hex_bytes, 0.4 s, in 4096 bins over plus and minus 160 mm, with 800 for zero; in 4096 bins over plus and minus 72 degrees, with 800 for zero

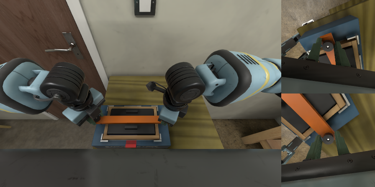R 98 389 160, 0 100 0, 44 0 90, 31. L -173 390 160, 1 100 0, 55 0 84, 31. Base. Head 0 54. Camera 515, 0 81 58, 100 0 0

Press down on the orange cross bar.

8008008007FF8007FAFED8008008008008007FAFFF800800800800800
